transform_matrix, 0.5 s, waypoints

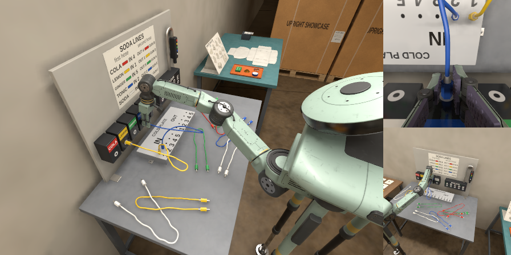R 914 2 200, 15 4 -99, -22 98 0, 16. Base. Camera 247 582 915, 41 -62 -66, -84 -54 -1
matrix: -0.964 -0.216 0.154 0.914 -0.213 0.976 0.038 0.002 -0.159 0.004 -0.987 0.200; gripper: 0.016
base: 0.000 0.000 0.000

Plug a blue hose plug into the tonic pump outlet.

matrix: -0.964 -0.214 0.157 0.914 -0.210 0.977 0.038 0.002 -0.161 0.003 -0.987 0.201; gripper: 0.028
